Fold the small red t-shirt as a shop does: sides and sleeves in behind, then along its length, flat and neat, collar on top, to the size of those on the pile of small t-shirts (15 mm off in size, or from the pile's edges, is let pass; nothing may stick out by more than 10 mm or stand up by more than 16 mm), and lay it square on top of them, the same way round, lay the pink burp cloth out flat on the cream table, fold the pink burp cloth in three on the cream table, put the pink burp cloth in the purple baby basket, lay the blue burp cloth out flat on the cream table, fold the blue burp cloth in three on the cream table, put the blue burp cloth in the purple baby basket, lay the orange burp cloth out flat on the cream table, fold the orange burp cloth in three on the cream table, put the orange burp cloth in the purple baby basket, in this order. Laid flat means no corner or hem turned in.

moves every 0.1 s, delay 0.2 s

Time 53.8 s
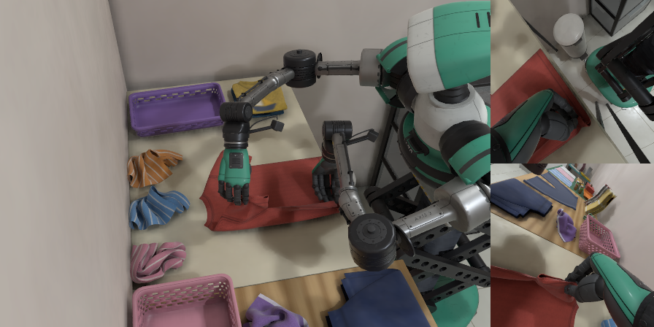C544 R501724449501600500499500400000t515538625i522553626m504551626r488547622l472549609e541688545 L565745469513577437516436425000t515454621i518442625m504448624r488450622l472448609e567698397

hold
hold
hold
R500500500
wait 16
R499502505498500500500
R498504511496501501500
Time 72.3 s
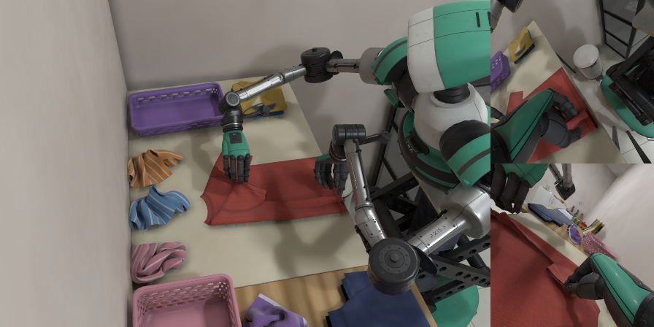C544 R501741484507593465516464408000t513541626i521547624m503552626r487547622l473549609e557702573 L564735471507594466519466408025t515473624i521433625m504433625r487433621l472431609e575699383

R500481487503498500500
R501481486503498500500
R501480484503498501500
R501480482504498501500
R500481480504498501500
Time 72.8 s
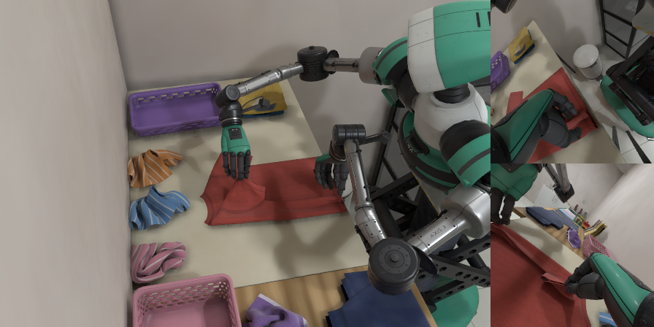C544 R501732478507595469519469407000t513541626i521547624m503552626r487547622l473549609e553699569 L564736471507594466519466408025t515473624i521433625m504433625r487433621l472431609e575699383

R501483479504498501500
R501485478503498501500e488489484
R501487478503498501500
R501489479
R501490479502499500500
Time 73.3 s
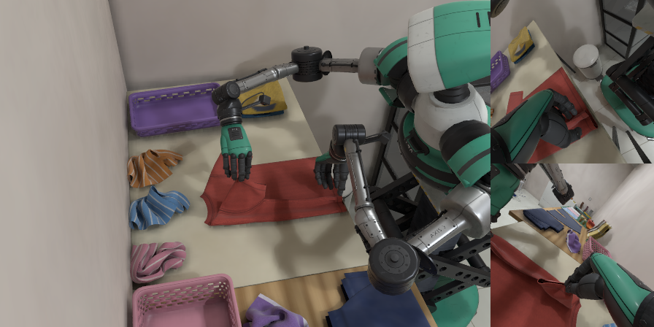C544 R502723468506597476523476406000t513541626i521547624m503552626r487547622l473549609e547694561 L564736471507594466519466408025t515473624i521433625m504433625r487433621l472431609e575699383

R502491480502498500500
R502492480502498501500
R501493480502499501500
R501495481502499501500
R501496483
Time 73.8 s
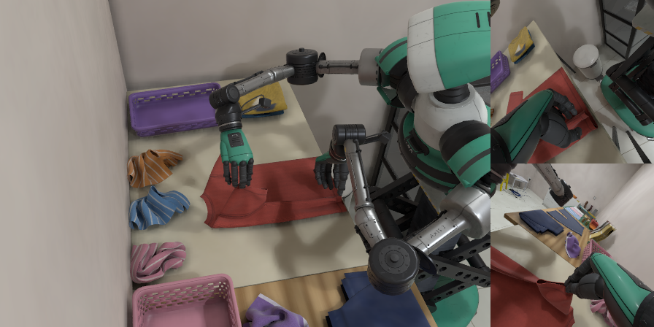C544 R502718457506598481526480406000t513541626i521547624m503552626r487547622l473549609e543691552 L564735471507594466519466408025t515473624i521433625m504433625r487433621l472431609e575699383

R502497484501499500500
R501498490
hold
hold
hold
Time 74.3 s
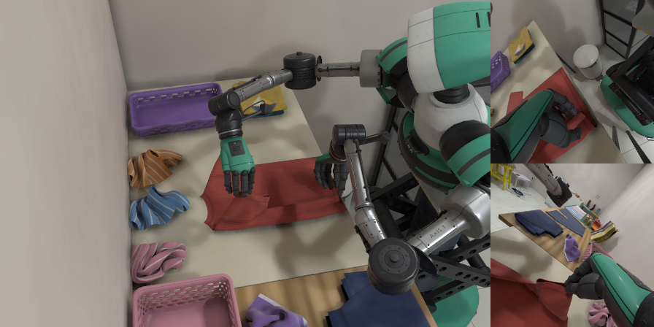C544 R503716449506598483528482406000t513541626i521547624m503552626r487547622l473549609e541689544 L564735471507594466519466408025t515473624i521433625m504433625r487433621l472431609e575699383

R501499500
hold
hold
R499504506498500500500
R497508511497500499500
R496511514496500499500
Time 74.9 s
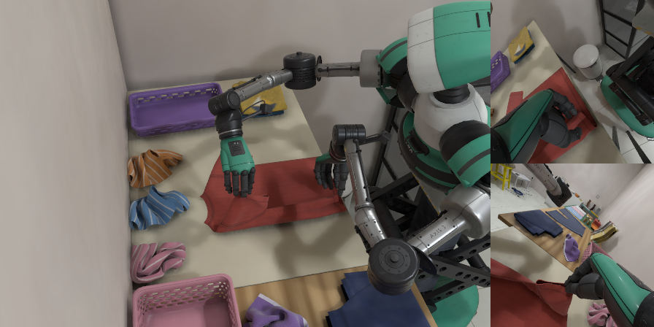C544 R503716449506598483528482406000t513541626i521547624m503552626r487547622l473549609e541689544 L564736471507594467519466408025t515473624i521433625m504433625r487433621l472431609e575699383

R497511514495500499500e505507513
R497512515494500498500e506508514
R497512516494500498500
R497515518494500498500
R496516519493499498500
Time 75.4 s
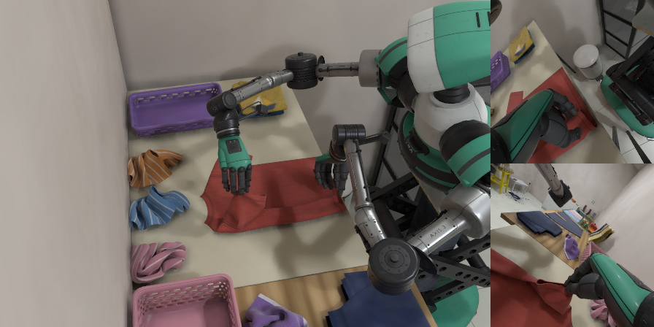C544 R501721455508597475528474407000t513541626i521547624m503552626r487547622l473549609e543694550 L564735471507594467519466408025t515473624i521433625m504433625r487433621l472431609e575699383

R496517519493499498500
R496516520493499498500
R497516519492499498500
R497517518492499498500
R497517517494500498500
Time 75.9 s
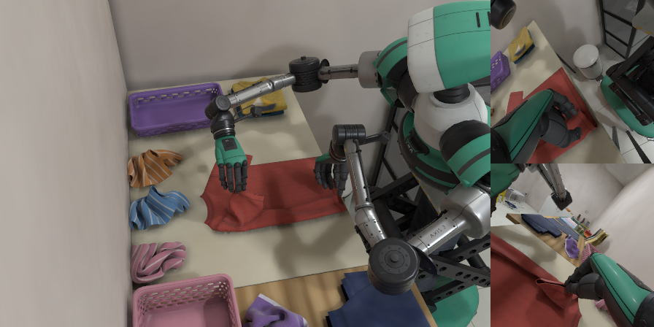C544 R499729465512592464527462412000t513541626i521547624m503552626r487547622l473549609e547701556 L564736471507594467519466408025t515473624i521433625m504433625r487433621l472431609e575699383

R498516515495500498500
R498514514495500498500
R498514512495500498500
R498513511495500499500
R499512510496500499500
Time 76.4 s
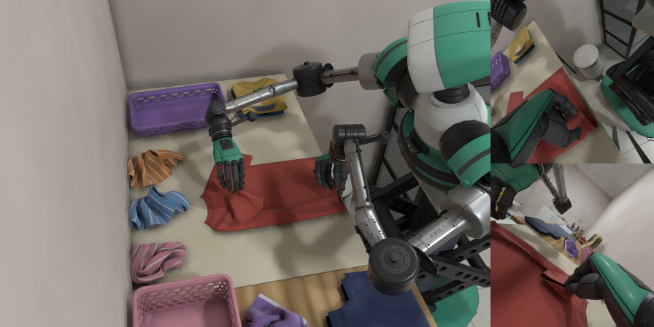C544 R498738473516587453526450417000t513541626i521547624m503552626r487547622l473549609e551707559 L564735471507594467519466408025t515473624i521433625m504433625r487433621l472431609e575699383

R500507506
R500502502
Re498497501
hold
hold
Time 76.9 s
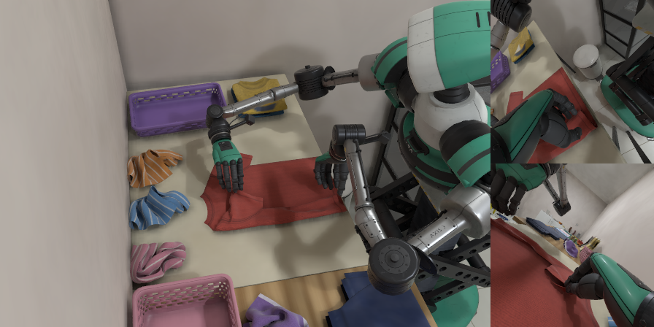C544 R497743477517584448525446420000t513541626i521547624m503552626r487547622l473549609e552710559 L564735471507594466519466408025t515473624i521433625m504433625r487433621l472431609e575699383

hold
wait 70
R500500502499501500500
R500501504
R501502506499502500500
R501502506499503500500
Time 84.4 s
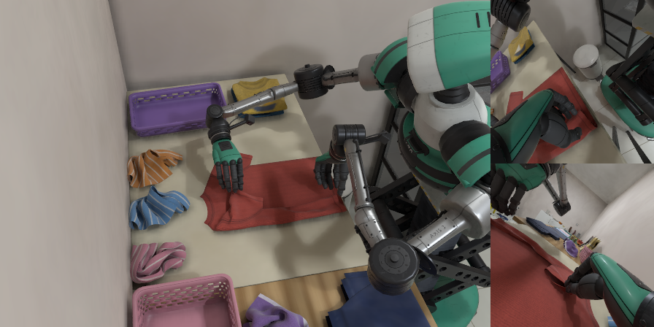C544 R497743477517584448525445420000t513541626i521547624m503552626r487547622l473549609e552709560 L564736471507594467519466408025t515473624i521433625m504433625r487433621l472431609e575699383

R501503506499503500500
R500503506498503499500
R500503505
R501503504499502500500
R501502502
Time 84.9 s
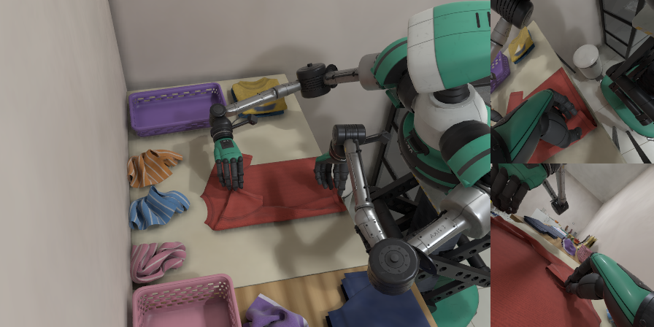C544 R497744480515582445521443420000t513541626i521547624m503552626r487547622l473549609e555711563 L564735471507594467519466408025t515473624i521433625m504433625r487433621l472431609e575699383

hold
hold
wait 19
L499501503t500501500r500499500
L497503505499500500500i500499500m500499500l500499500
L497505506
